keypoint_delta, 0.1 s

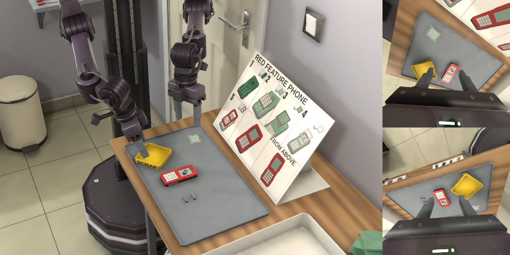R -138 959 1139, 31 95 3, -22 5 97, 62. L -6 929 1233, 4 99 -15, 75 -13 -65, 64. Camera 1083, 0 61 79, 100 0 0

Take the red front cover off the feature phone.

R510504475531490524511488518 L499506455487505503508499524
